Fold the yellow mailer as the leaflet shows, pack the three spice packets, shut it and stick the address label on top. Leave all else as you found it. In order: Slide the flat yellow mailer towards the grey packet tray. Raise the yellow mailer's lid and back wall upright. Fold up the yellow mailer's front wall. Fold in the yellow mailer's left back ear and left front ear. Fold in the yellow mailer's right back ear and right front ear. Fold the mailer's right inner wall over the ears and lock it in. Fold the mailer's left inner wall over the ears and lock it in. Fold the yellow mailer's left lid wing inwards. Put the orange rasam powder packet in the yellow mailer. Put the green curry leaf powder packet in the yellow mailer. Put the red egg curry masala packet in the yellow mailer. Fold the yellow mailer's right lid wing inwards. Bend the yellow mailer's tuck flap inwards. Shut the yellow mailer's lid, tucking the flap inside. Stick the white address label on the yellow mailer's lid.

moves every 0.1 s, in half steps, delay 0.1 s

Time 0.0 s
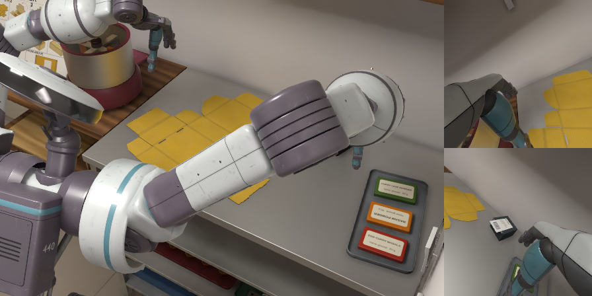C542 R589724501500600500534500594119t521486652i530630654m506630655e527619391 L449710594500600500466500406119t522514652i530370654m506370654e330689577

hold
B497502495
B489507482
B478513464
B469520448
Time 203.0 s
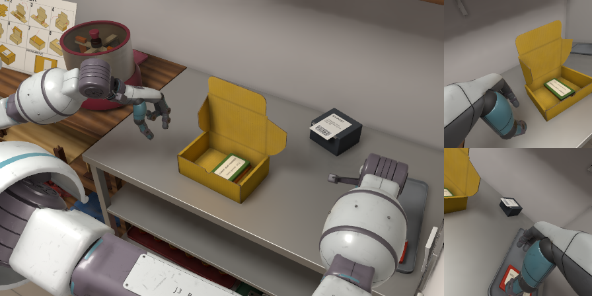C542 R590743459503600498538500592087t521504653i530612655m506611655e525685337 L448738538520597486433504426022t522471653i522412655m508446593e314733540

R530516484
R505504496
hold
hold
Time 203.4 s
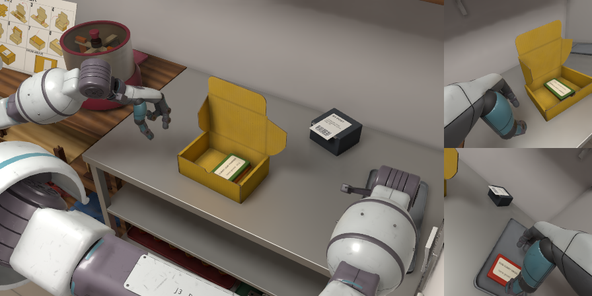C542 R597746456506600497543500590087t521504653i530612655m506611655e525685337 L448738538520597486433503426022t522471653i522412655m508446593e314733540

hold
R501532506
R502562508
R502580508500502500500
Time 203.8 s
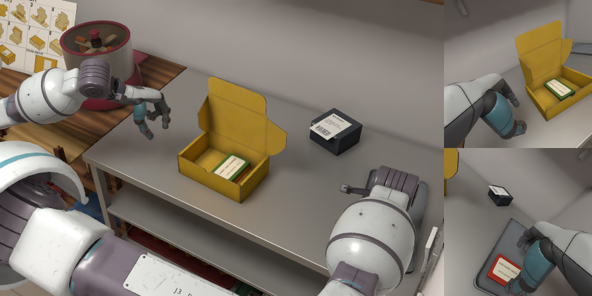C542 R597750456506600497543500590087t521504653i530612655m506611655e525688338 L448738538520597486433504426022t522471653i522412655m508446593e314733540

R501574506
R499558502
R500536500e499506504
R500518500
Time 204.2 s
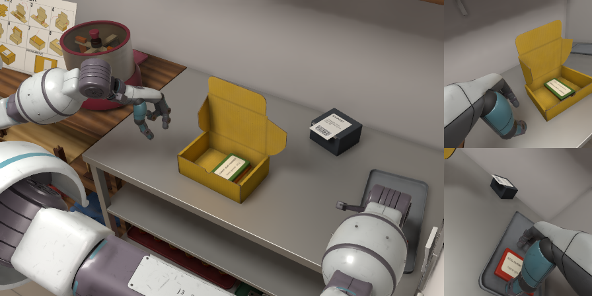C542 R597763457506600497544500590087t521504653i530612655m506611655e524692340 L448738538520597486433503426022t522471653i522412655m508446593e314733540

R502508501
R499510502
R501512503
hold
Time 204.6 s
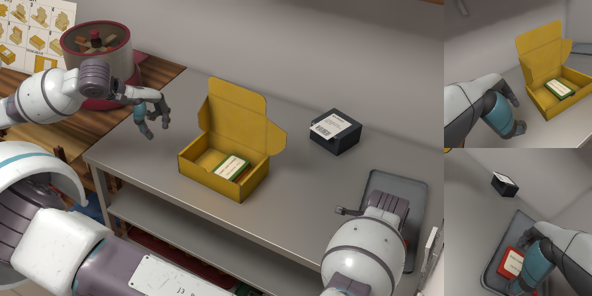C542 R597767458506600497544500590087t521504653i530612655m506611655e524693341 L448738538520597486433503426022t522471653i522412655m508446593e314733540

hold
hold
Rt500503500i500497500m500497500
Rt500506500i500494500m500493500
R500502500t500509500i500491500m500490500
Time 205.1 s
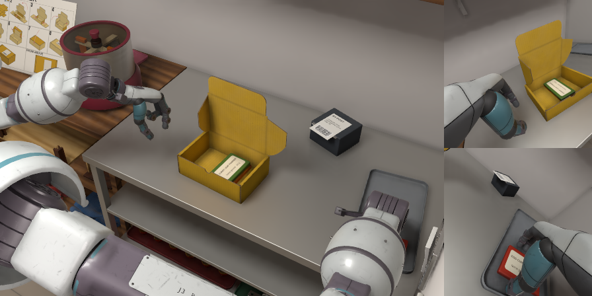C542 R597767458506600497544500590084t521505653i530610655m506610655e524693341 L448738538520597486433504426022t522471653i522412655m508446593e314733540

Rt500511500i500489500m500489500
Rt500511500i500489500m500495500
R500500500t500499500i499500500m500499500
R501494498t500503500i500499500m500499499
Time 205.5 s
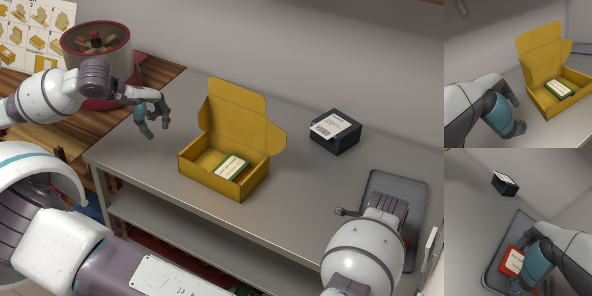C542 R597767458506600497544500590071t521511653i530602655m506602655e524693341 L448738538520597486433504426022t522471653i522412655m508446593e314733540

R501480498t501506500i500498500m500498499
R500442500t501510500i500495500m500497499
R493408503498498499500
R474400514498492499500t500509500i500493500m500496500
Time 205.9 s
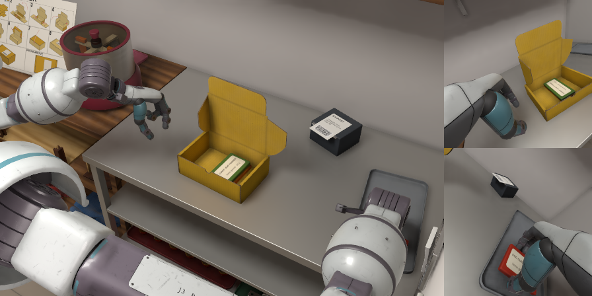C542 R597759458506600497544500590069t522512654i530603655m506600654e525689339 L449738538520597486433503426022t522471653i522412655m508446593e314733540

R450414525500486500500t500509499i500492499m500497500
R428434536500480500500
R415450542499476502500i499491499m500498500
R405470545499474502500
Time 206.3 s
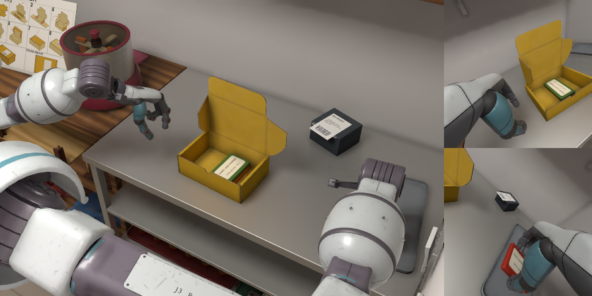C542 R585742463508600497533500594066t521513653i530602655m506597654e525685338 L448738538520597486433503426022t522471653i522412655m508446593e314733540

R404482547501474503500e505498511
R401490547501474503500
R401494547500474500500
R399500548500474500500
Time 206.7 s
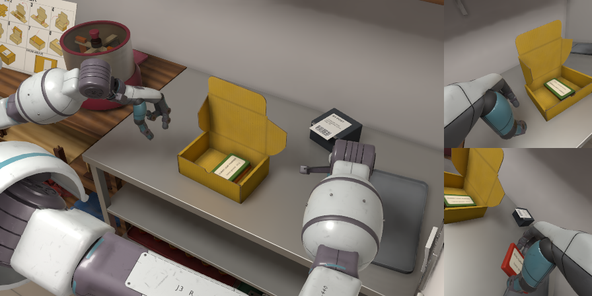C542 R568739472507600498517500598066t521513653i530602654m506597654e526685339 L448738538520597486433503426022t522471653i522412655m508446593e314733540

R400500546501474503500
R401498547501474503500
R403498549499470502500
R404500551500464500500
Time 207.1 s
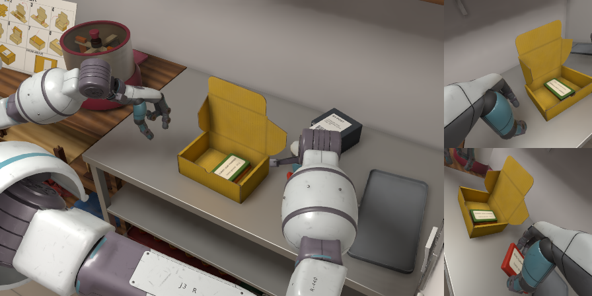C542 R544738483508600500495500600066t521513653i530602654m506597654e527692347 L448738538520597486433503426022t522471653i522412655m508446593e314733540

R408500552500456500500e509526556
R422502545501448503500
R439502538501444503500
R445504536499442502500
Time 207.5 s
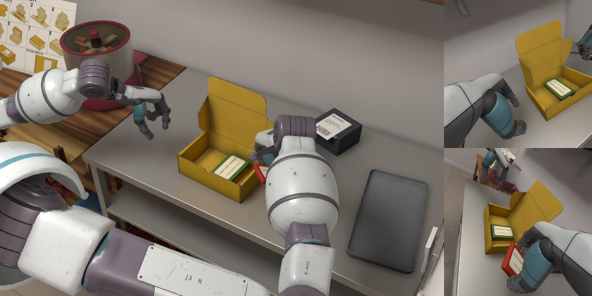C542 R527738493507600502467500594066t521513653i530602654m506597654e528696357 L448738538520597486433503426022t522471653i522412655m508446593e314733540

R443504539500442500500
R434510550500448500500
R426514561500456500500
R422522571499466502500e490528599
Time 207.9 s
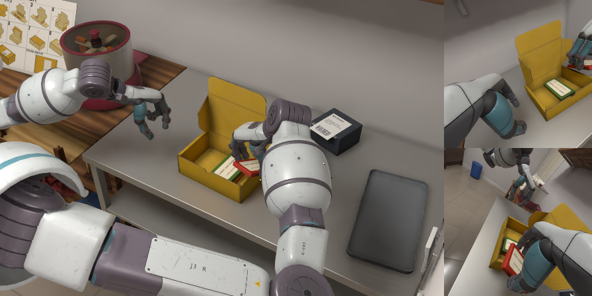C542 R515740502506600505432500573066t521513653i530602654m506597654e529703372 L448738538520597486433504426022t522471653i522412655m508446593e314733540

R431524572499476502500
R457516546500488500500
hold
R501498498
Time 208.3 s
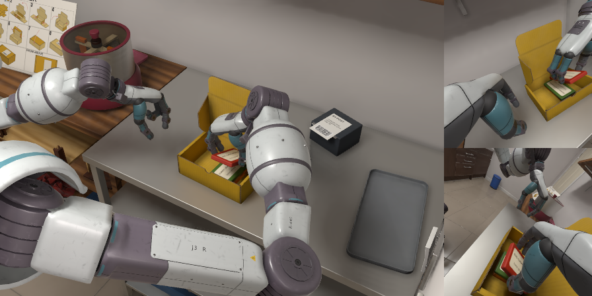C542 R500744516504600505419500558066t521513653i530602654m506597654e526708390 L448739539520597486433503426022t522471653i522412655m508446593e314733540

R501498496500500500500
hold
hold
hold
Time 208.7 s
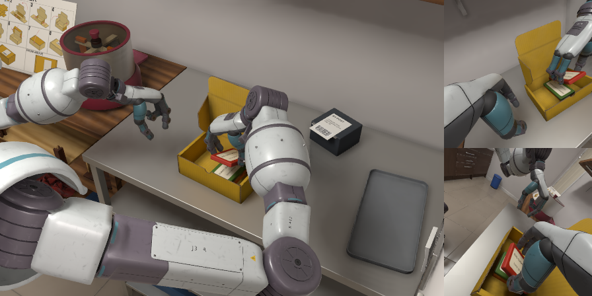C542 R501744515504600506419500558066t521513653i530602654m506597654e526708390 L448738538520597486433504426022t522471653i522412655m508446593e314733540

hold
R501510513
R501522527
R499530531503498499500
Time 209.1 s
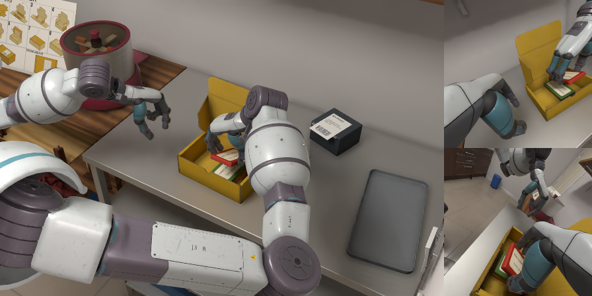C542 R501746517504600505419500558066t521513653i530602654m506597654e526709393 L448738538520597486433504426022t522471653i522412655m508446593e314733540

R499530523505500496500
R496528509513500492500
R493526496520500487500
R493524486527500482500
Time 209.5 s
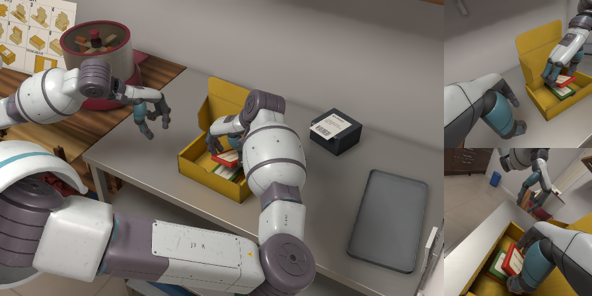C542 R500751521507599509419500558066t521513653i530602654m506597654e524711394 L448738539520597486433503426022t522471653i522412655m508446593e314733540

R491524484529500478500
R492522490528500480500
R496522492525500483500
R496518495522500486500e495506456
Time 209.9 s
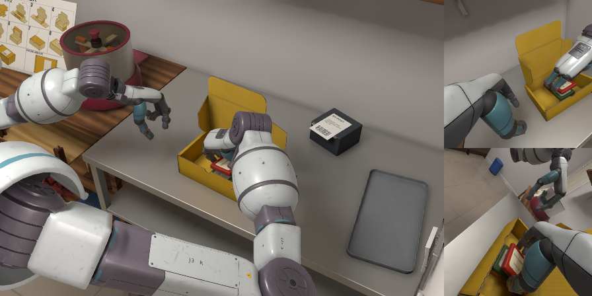C542 R499756519521594528419500558066t521513653i530602654m506597654e523715381 L448738538520597486433504426022t522471653i522412655m508446593e314733540

R498516496518500488500
hold
R499502497
R500498500
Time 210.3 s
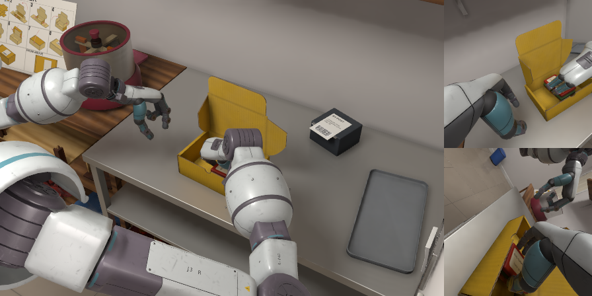C542 R499759519528587539419500558066t521513653i530602654m506597654e522716375 L448738538520597486433503426022t522471653i522412655m508446593e314733540

hold
Rt501507500i500494500
R500502500t500502500i500498500
R500504500t500499500i500501500m500501500
hold
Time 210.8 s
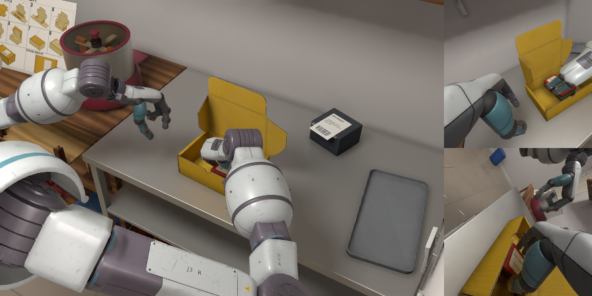C542 R499759519528588539419500558067t521513653i530602655m506597654e522716375 L448738538520597486433503426022t522471653i522412655m508446593e314733540

Rt500499500i500501500m500502500
R500494500499500502500t500499500i500501500m500502500
R500488500492500504500t500497500i500503500m500504500
R504474505482500512500t500494500i500506500m500509500
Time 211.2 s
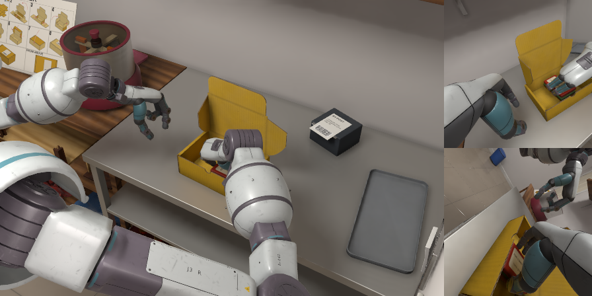C542 R499759519527588538419500558071t521511653i530604655m506599654e522716376 L448738538520597486433503426022t522471653i522412655m508446593e314733540

R506460509473500518500t500493500i500508500m500512500
R510452514467502524500t501496500i500505500
R510452514465504525500i500502500
R506468509476502518500
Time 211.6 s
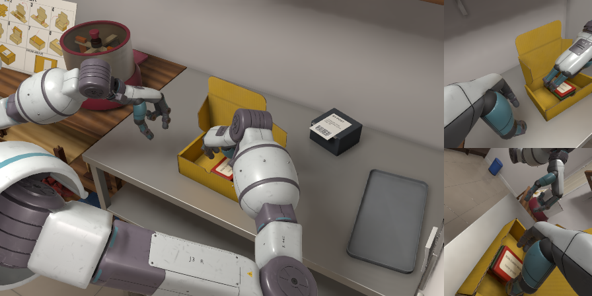C542 R500751520514597520419500559086t521504653i530612655m506611654e525711388 L448738538520597486433504426022t522471653i522412655m508446593e314733540

hold
R500500500497500501500
hold
R500500500
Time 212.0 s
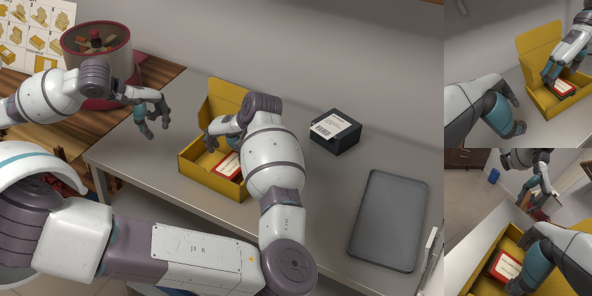C542 R500748520509599513419500559087t522504653i530612655m506611654e525710391 L448738538520597486433504426022t522471653i522412655m508446593e314733540

R504498498498502503500t500503500i500498500m500498500 Lt500498500i500501500
R524472485484512513500t500506500i500495500m500495500
R548446467473524523500t500510500i500492500m500491500 Lt500494499i500505499m500500498
R565446449473536526500t500511500i500490500m500489500 Lt500499500i500502500m500500501
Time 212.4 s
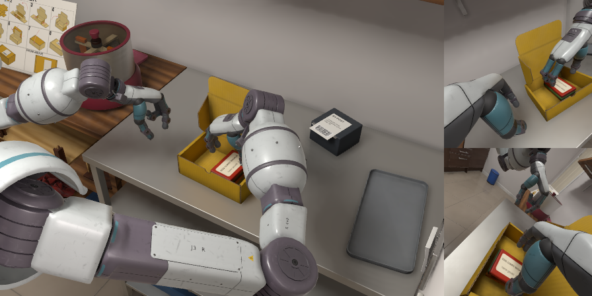C542 R502746519506600508422500562082t522507653i530610655m506609654e526709392 L448738538520597486433503426020t522470653i523413655m508446593e314733540

R572464438478546522500t500512500i500489500m500489500e518466437 L506500494502500501500t500497499i500503500m500500499
R577476438484552521500t500510500i500488500m500489500e515470426 L535502475507498507500t500502500i500498500m500500501
R577480448485552523500t500509500i500488500m500489500e509478432 L568504456513496516500i500500501
R576490454487550527500t500509500i500494500m500495500e504486443 L587512448514494519500i500499500
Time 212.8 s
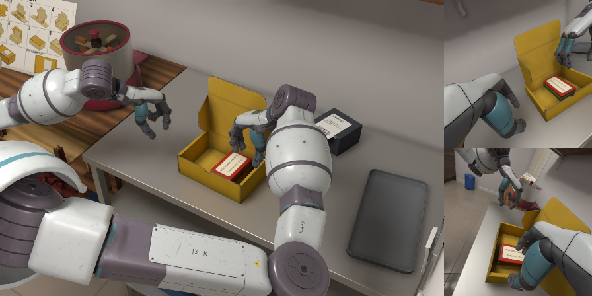C542 R517736505486599492449500586053t522521653i530595655m506594654e529701378 L452739535517598489433504426017t522468653i523415654m508446592e326735541

R574490460487548530500t500502500i500495500m500495500e502486446 L591514453515492517500
R565492466491548532500t500502500i500497500m500497500 L591518464512492515500
R555492472493548532500t500499500i500499500m500499500 L589520477508490513500
R544498481496548531500t500504500i500497500m500499500 L588528498504488512500
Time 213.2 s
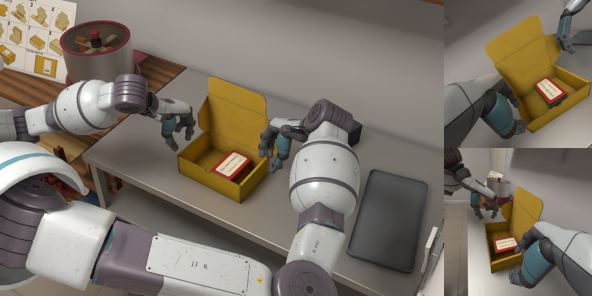C542 R530734498464593492479500598042t522526653i530589655m506589654e530699370 L469742527507600498437503423018t522469653i523414654m508446593e348736539

R534502492500548533500t499500500i500499500 L581538515502490508500e579490485
R532506507502548533500t500501500 L562558526499494504500
R536506519505548532500t500504500i500497500m500498500 L538576530
R538508530510546533500t500502500i500501500m500499500 L518580524
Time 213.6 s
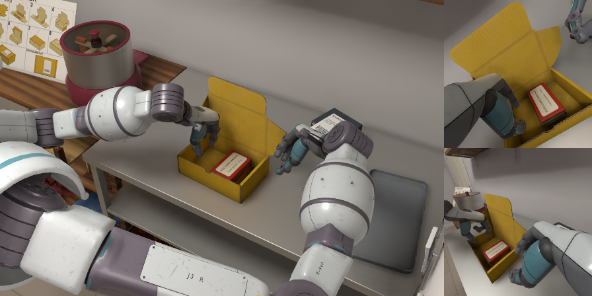C542 R539734497441580511519500598040t522527653i530587655m506588654e527701360 L486752530499600500442499418018t522469653i523414654m508446593e365736534

R541508539512548532500t500501500i500501500 L508572517
R544512546515548532500e490522493 L502560508e481516492
R543512548516544527500e489524498 L501546503e483510496
R527510532511528517500 L500534500
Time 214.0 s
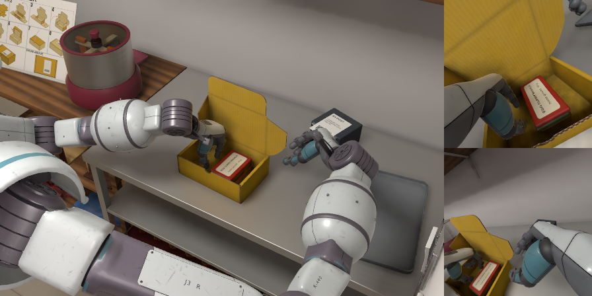C542 R547735507432562539551501586038t522529653i530587655m506587654e525706359 L488766533499600500442499418018t522469653i523414654m508446593e362740532

R507504514 L498528499
L498538499t500497500i500501500
R501504503501502498500 L498548499t501493499i501506499m500500497
L497550501t501489498i501510498m500501496
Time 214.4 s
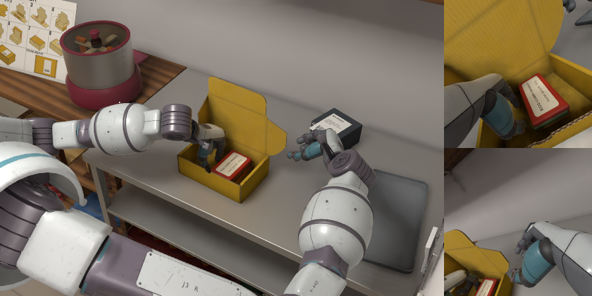C542 R549735510433557547558500582038t522529653i530587655m506587654e524707359 L488767533501600500442500418018t521469653i523415654m508446593e362740532

hold
L499550502m500500496
Lm500500496
hold
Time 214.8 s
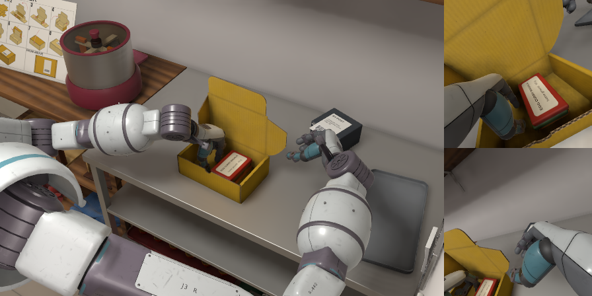C542 R549735509434557548558500581038t522529653i530587655m506587654e524707358 L488767532501600499442500418016t521468652i523416654m509446588e362741531

Lm500500496
R507504507
R511506509 Lm500500496
R511506512
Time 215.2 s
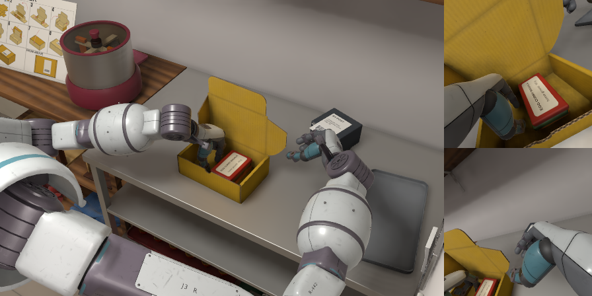C542 R549735509434558548558500581038t522529653i530587655m506587654e524708359 L488767532501600499442500418016t521468652i523416654m509446583e362741531

Lm500499497
hold
hold
R520510532 Lm500499498
